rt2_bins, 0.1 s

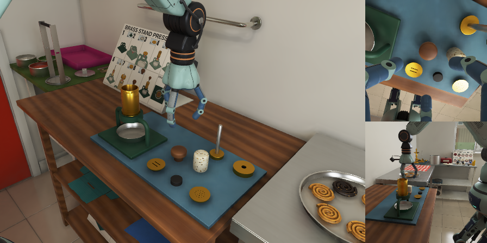R 499 -98 960, 0 1 -100, -39 -92 -1, 72, tips 0 -44 146, 38 22 146, -38 22 147. Base. Camera -71 -401 1312, 77 40 -50, 48 -88 4

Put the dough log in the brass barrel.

0 127 113 119 127 128 133 125 128 128 128 128 128 128 128 128 128 128 128 128
